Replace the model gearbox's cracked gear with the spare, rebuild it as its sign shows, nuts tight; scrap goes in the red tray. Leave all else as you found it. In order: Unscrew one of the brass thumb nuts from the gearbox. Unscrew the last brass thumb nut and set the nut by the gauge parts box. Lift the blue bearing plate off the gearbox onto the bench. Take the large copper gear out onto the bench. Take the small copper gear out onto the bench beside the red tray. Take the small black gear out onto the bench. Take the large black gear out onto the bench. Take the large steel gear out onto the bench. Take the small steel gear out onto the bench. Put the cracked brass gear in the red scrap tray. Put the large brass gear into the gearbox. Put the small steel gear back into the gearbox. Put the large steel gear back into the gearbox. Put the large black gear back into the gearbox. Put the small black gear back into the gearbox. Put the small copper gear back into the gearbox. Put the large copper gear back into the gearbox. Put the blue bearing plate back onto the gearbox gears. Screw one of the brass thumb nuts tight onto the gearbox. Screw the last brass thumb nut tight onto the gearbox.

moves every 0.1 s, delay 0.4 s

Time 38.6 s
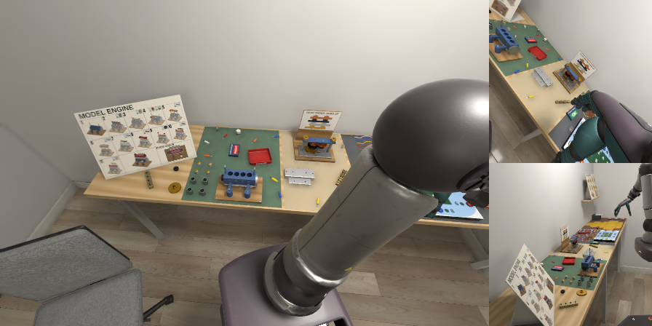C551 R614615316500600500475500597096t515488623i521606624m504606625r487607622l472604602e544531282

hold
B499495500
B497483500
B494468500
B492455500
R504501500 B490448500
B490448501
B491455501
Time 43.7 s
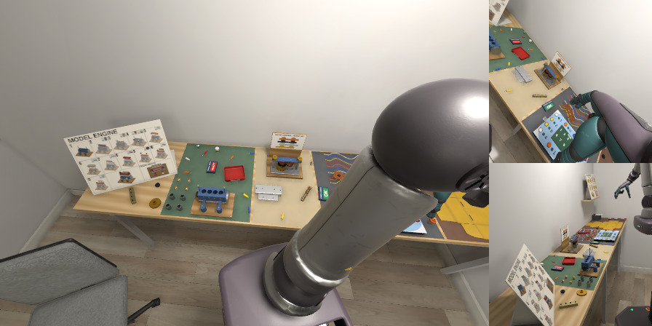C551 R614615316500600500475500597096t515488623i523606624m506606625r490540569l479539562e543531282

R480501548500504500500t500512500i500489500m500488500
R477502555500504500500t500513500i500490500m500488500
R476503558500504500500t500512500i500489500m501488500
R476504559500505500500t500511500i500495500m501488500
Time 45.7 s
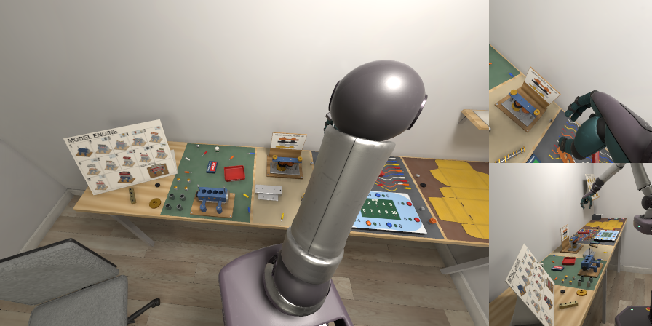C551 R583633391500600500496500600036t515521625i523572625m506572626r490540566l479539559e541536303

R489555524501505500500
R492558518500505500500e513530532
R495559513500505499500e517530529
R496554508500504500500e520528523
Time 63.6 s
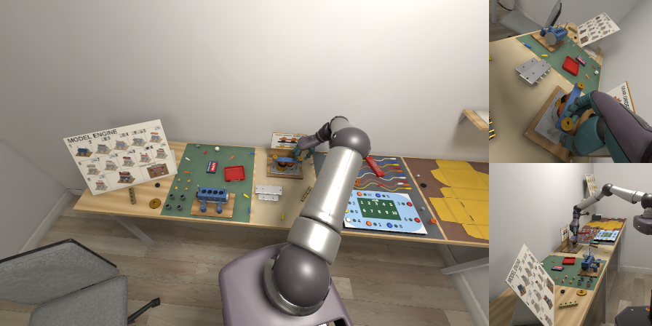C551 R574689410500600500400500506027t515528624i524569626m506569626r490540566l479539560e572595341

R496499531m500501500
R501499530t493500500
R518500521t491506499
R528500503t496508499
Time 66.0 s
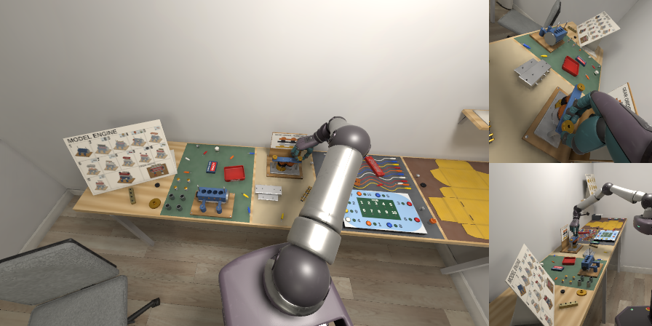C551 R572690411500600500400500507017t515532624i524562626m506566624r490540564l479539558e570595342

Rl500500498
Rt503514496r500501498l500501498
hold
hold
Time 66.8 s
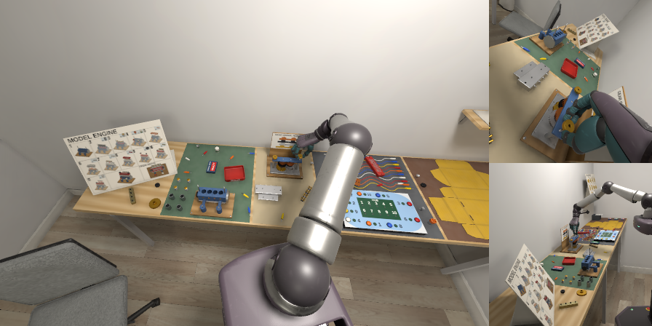C551 R571686411500600500400500506016t514533624i524562626m506566624r490540558l478541552e570592342

R529498498501524500500
R529499498500525500500
R529499498500525500500
R528499499500525499500
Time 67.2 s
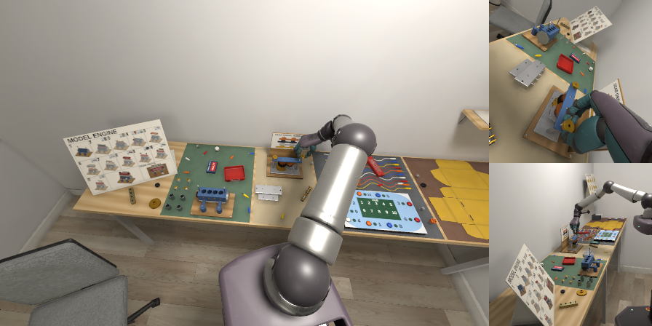C551 R575686411500600499402500519016t515533624i524562626m506566624r490541557l478541552e572591340

R528500498500525499500
R528501499500525499500
R528503499500525500500
R527507498501525500500
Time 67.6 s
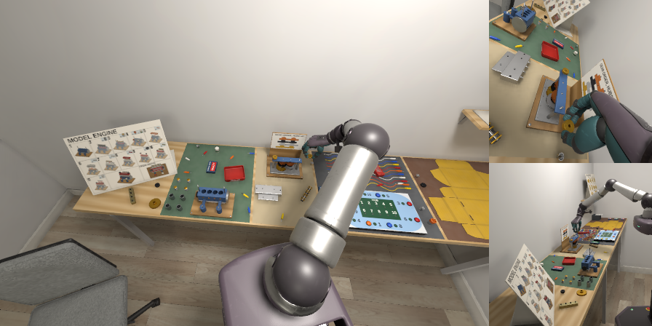C551 R585686411500600500410500544016t515533624i524562626m506566624r490542556l478542551e577588336

R525512498501525500500
R522516498500525500500e503501498
R519519498500525500500
R515522499500524499500
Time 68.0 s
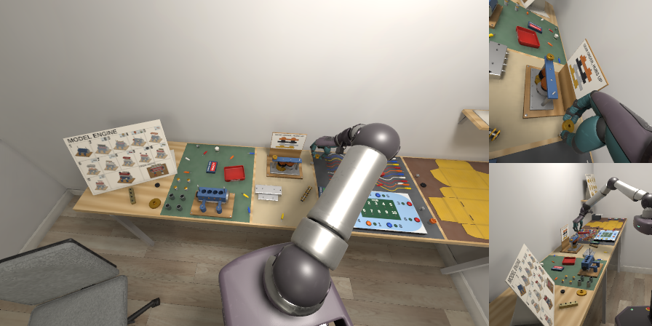C551 R594686411500600500426500568016t515533624i524562626m506566624r490542556l478542551e579585333

R512524499500525499500t503515495i498490496r499501500
R509526498500525499500t503514496
R507527498501525500500
R505527499501524500500
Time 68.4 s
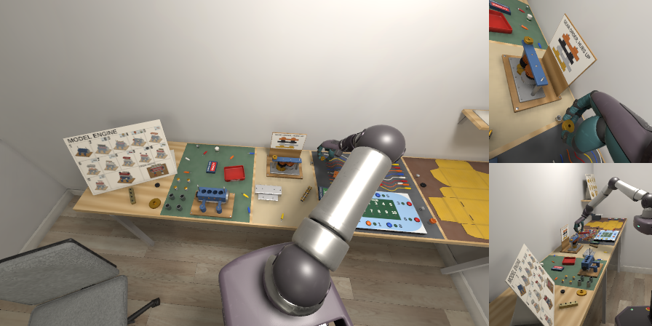C551 R602691411499600500448500585016t515533624i524562626m506566624r490542556l478542551e581585331

R503528499500523500500
R501528499500521499500
R499529498500515499500
R499527498
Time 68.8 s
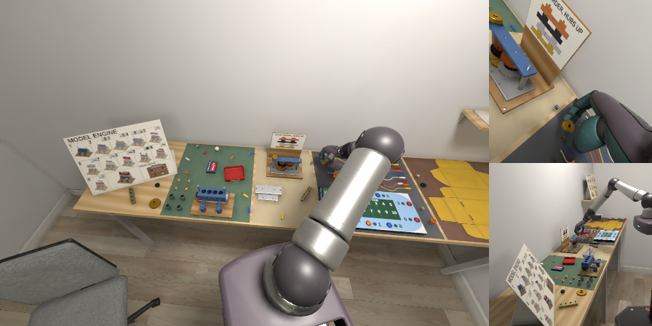C551 R605700411500600500473500596016t515533624i524562625m506565624r489543556l478542551e582587331

R500522498
R500514499t501511497i499493498m500497499
R500506499t500504499i500498500m500499500
R499500499t500499500i500501500m500501500
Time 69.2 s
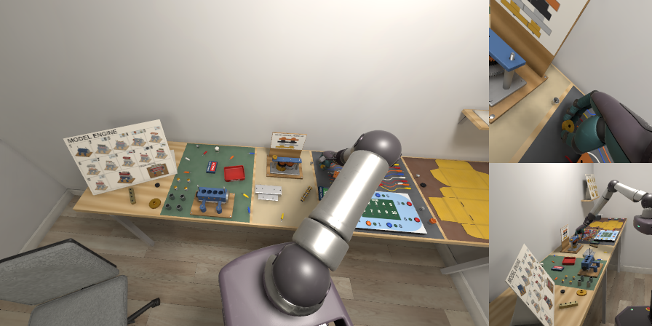C551 R606709411500600500497500600016t515533624i524562625m506565624r489543556l478542551e583591332

Rt500497500i500503500m500503500
Rt500495500i500505500m500505500
Rt500490500i500509500m500509501r500499502l501498503
Rt500492500i500507500m500504501r500498506l501497504
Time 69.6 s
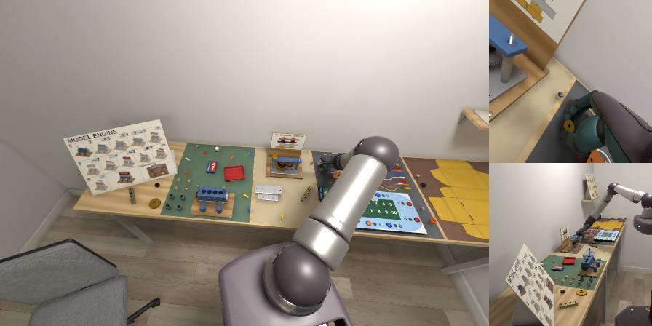C551 R606715411500600500499500600017t515532624i524562626m506566624r489543556l478542551e585596332

Rt500496500m500500501r500499504l500499503
Rm500498500l501498503
R499493499t500499500m500499500r500500502l501498503
R499483499
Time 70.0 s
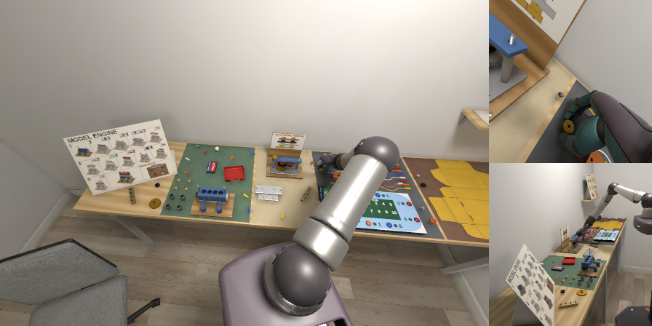C551 R606715411500600500499500600029t515526625i524568626m506571625r490542557l478542552e585595332

R499469499r500500502
R498456499500499500500r500500502l500500501e483465500
R493446499r500500502
R486439499500498500500r500500502l500501501
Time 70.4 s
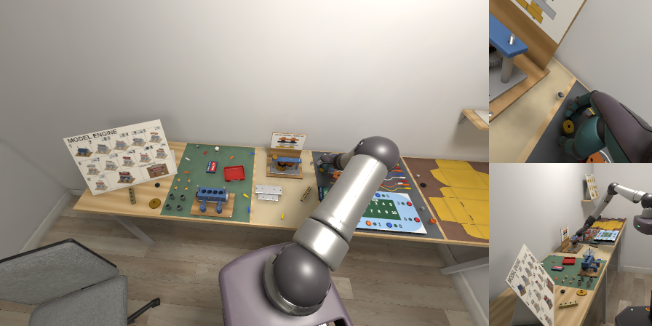C551 R606715411500600500499500600035t515522624i524572626m506572625r490541561l479539556e585595332

R474440500500497500500
R460448500l501501501
R447462501500497500500r500499501
R438477502500497500500
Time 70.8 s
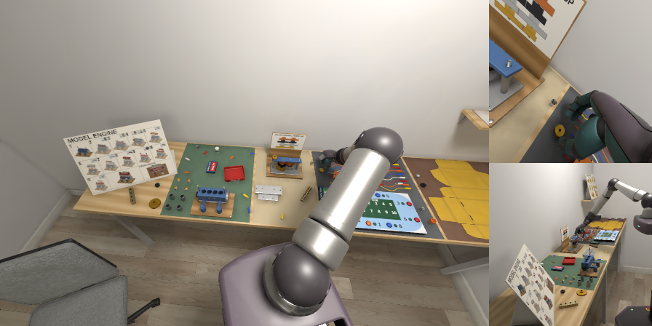C551 R606703411500600500499500600036t515521624i524572626m506572625r490541564l478538558e581586332

R432489502499497500500
R429495502499497500500
R429498502500497500500
R429499502
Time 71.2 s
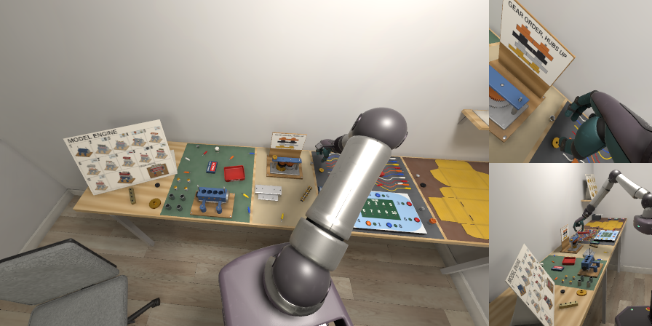C551 R595686412500600500496500600036t515521624i524572626m506572625r490541566l479539559e572571330

R429499501500497500500
R428499501500497500500
R433502501500497500500
R441508501
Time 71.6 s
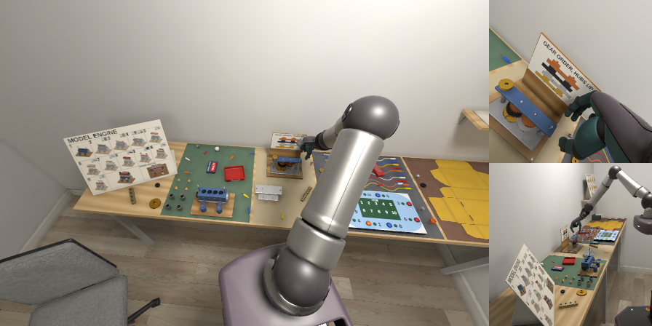C551 R573683413501600500493500600036t515521624i524572626m506572625r490540566l479539559e564565330

R456514501500498500500t501505499i499497499m500498499
R474520500t502516497i499492498m500493498r500500498l500500499
R489519500t500505500i500495500m500496500r501500500l500500501
Rt500501501m500497501r500500501l500500501
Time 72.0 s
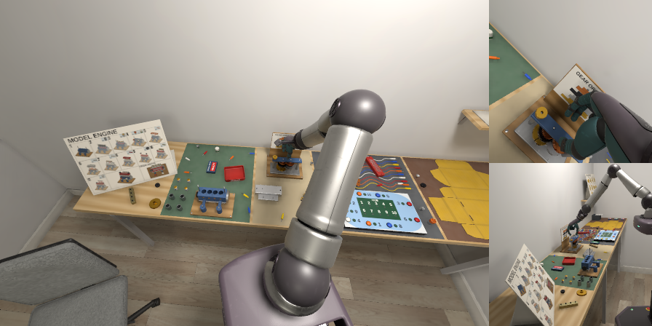C551 R551683414501600500490500599036t515521624i524572626m506572625r490540566l479539559e557562332

R500505499500501501500t499494501i500498501m500497501r500500501
R500502499i500496500m500496500
Rt500498500i500495500m500495500
Ri500495500m500496500
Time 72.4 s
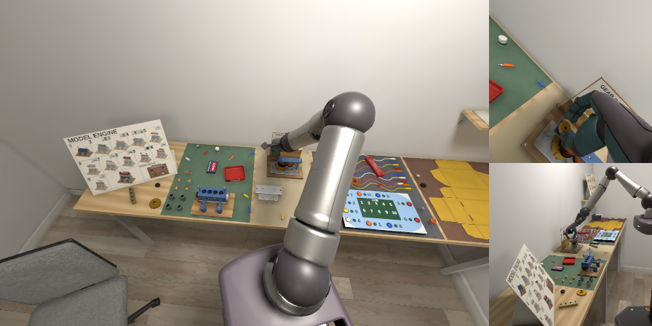C551 R540689414501600500488500599020t516531623i523566624m506567624r490540565l479539559e557567335

Ri500495500m500501500
Rt501507499i499497499m500497499r500500499l500500499
Rt502519495i498492497m499492497r500500497l500500497
Rt503530489i498486494m499486494l501500497
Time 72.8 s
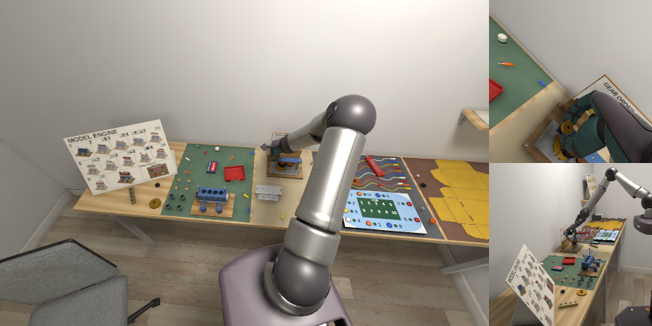C551 R540690414500600500489500599023t515526624i524563625m506563625r490540566l479539560e558568336

R500499498500496500500r500500497
R500499499501477500500t502520493i498489496m500490495r500500497l501501497e506504500
R499499500501456500500r500500497e508510503
R499499500501439500500r500500497l500500498
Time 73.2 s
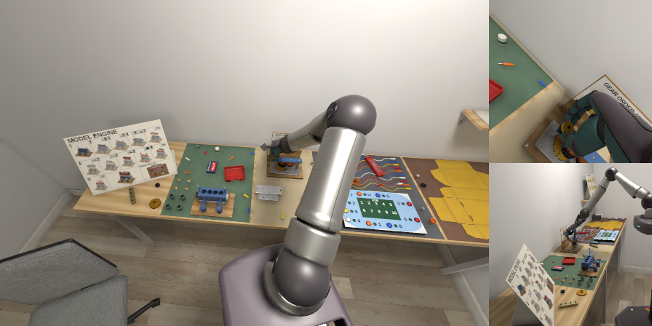C551 R540691414500600500489500599017t515530624i523561625m506561625r490540564l478539558e558568335

R500499499500431500500t501522492m500490495r500500497l500500498
R500499499500428500500t501526490i498489496m500489495l500500498
R500499498499428500500t500530488i498487495m500489495r500501498l500501498
R500499498500428500500t500531487m500489495
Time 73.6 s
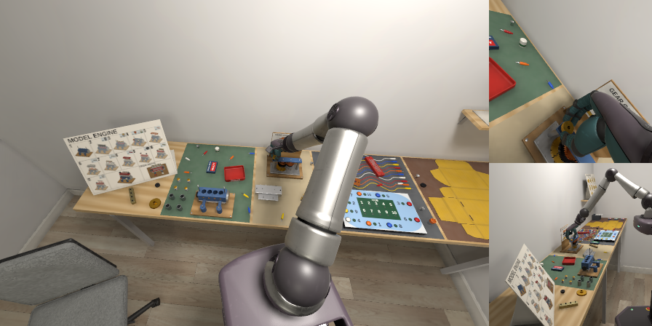C551 R539691414500600500462500592015t516530624i524559625m506560624r490540561l479540555e559569336

R501499498499432500500t499524491i498490496m500491496
R500498498499450500500t500508498i499497499m500497499
R500498499499471500500t500498500i499501500m500501500r500499501l500499501
R500498499500487500500t500496500i499503500m500503500
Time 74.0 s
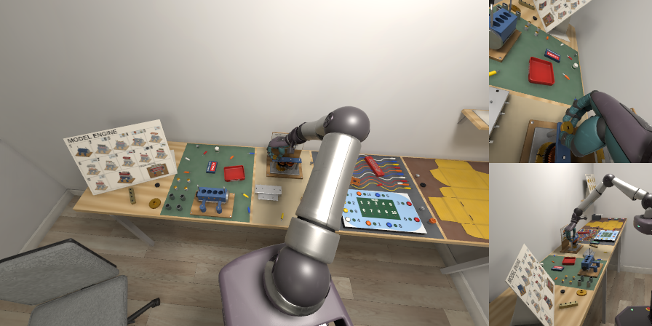C551 R539691415500600500408500538014t518530624i524559625m506559624r490540558l479540552e561579341

hold
Ri500501500
Rt499501500
hold
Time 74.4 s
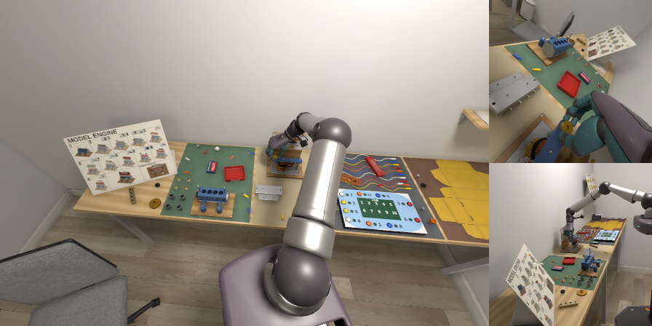C551 R540690414500600500401500487018t519528624i524561625m506560624r491540558l478540553e559592347

Rt500501500
R503499505
R508499516500501500500
R509499514
R505499500i499496499
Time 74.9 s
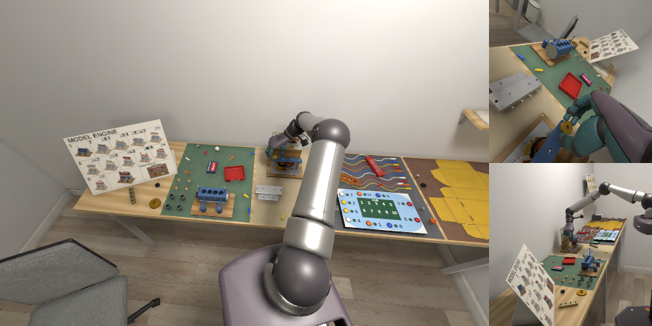C551 R540690414500600500401500484021t518527624i524563625m506563624r491540558l478540553e559593347

R506499481i498492498
R513499467i498490497e510469487
R505499467i499489497e507470488
R483499476i499491497m500495498
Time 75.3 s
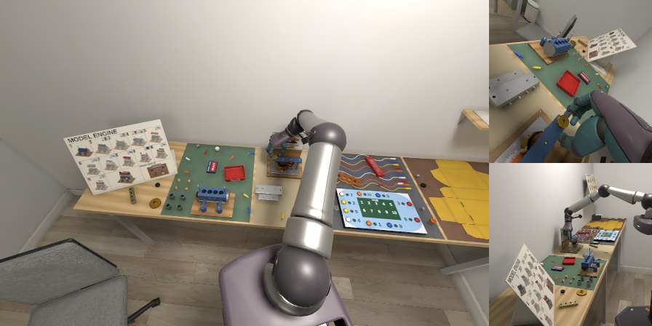C551 R541690418500600500401500485024t518527624i525569626m506563624r491540558l478540553e559597349

R473499494i500499500m500490496
R482499513i501505501m500496498r500500501
R492500524t498500501i501507502m500502501r500500502l501499502
R489500529m500504502r500501504l501498503
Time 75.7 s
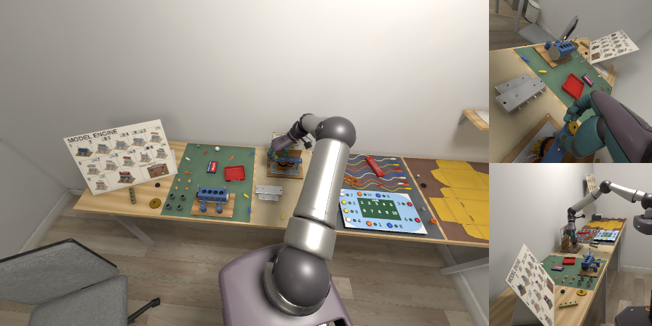C551 R542690410500600500401500485022t518527624i523559623m506568626r491540558l478540553e561590346

R494499529t493500501i500503501r500501504
R514500526t489505499l500500502
R525500510t492511498
R522499488t498504499m500501500r499500502
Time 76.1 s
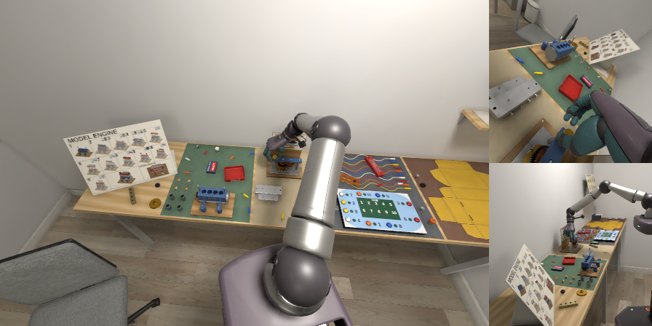C551 R537690413500600499401500485023t524526624i524564625m506563624r491540560l479539554e558590347

R513498470t501500500l500500501
R513498460r500500502l500500502
R504499463
R481499475i500495499l500501501
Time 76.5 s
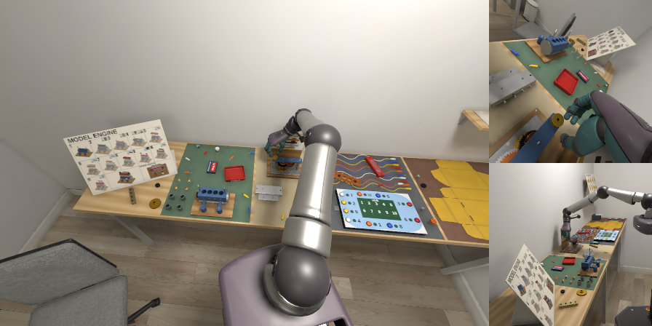C551 R541691419500600500401500485022t513528624i524566625m506565625r491540563l479538557e557600349

R471500493i500499500m501493498
R481499513
R492500525i500501500m501500500
R489500530m500501501l501500501
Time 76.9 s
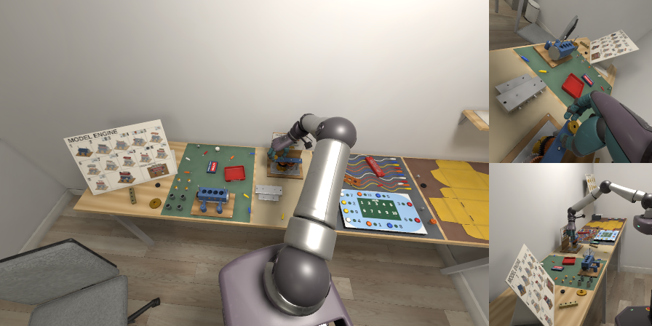C551 R543690410500600500401500485026t515527624i524566625m506570626r490540565l478538559e561590345

R494499530
R513500526t490506499
R525500509t494510498
R522499487t499503499
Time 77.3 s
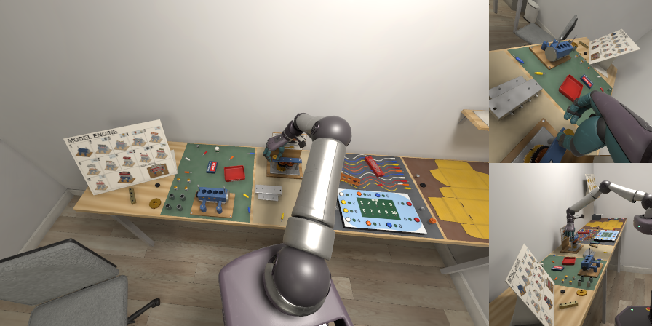C551 R537690413500600499401500485026t522525625i524566625m507566625r490540566l478539559e558590347

R513498470t502500500
R513498460
R504499464i500495499e508468486
R481499475i500495499
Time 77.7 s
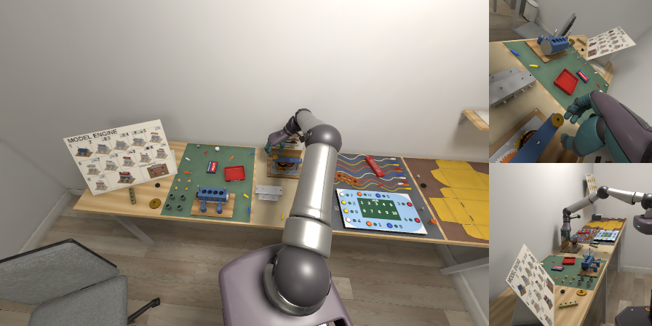C551 R541691419500600500401500485024t513528624i524566625m506567626r490540566l479539560e557600349

R471500494i500499500m500493497
R481499513m500497499
R492500525m500499500
R489500529m500501500
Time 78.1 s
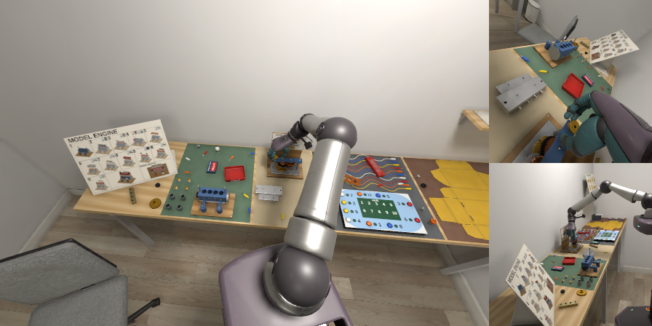C551 R543690410500600500401500485026t515527624i524566625m506570627r490540566l479539560e561590345

R494499530t493501500m500501500
R513499526t490506499
R525500510t493510498
R522499488t499503499
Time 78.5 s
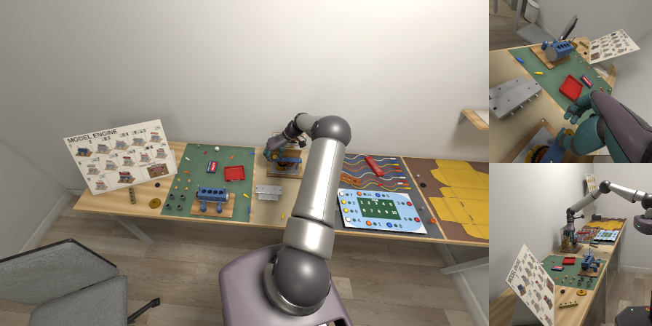C551 R537690413500600499401500485026t523525625i524566625m506566625r490540566l479539560e558590347

R513498470t502500500
R513498460i500499500
R504499463i500495499
R481500475i500495499
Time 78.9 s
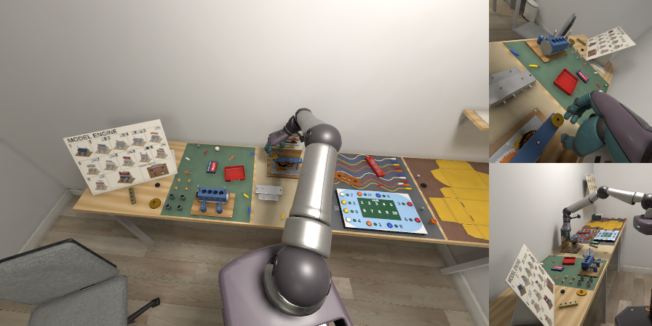C551 R541690420500600500401500485023t512528624i524566625m506566625r490540566l479539560e557600349

R469500495i500499500m500493499
R476499516
R495500523i500501500m500499500
R509499516
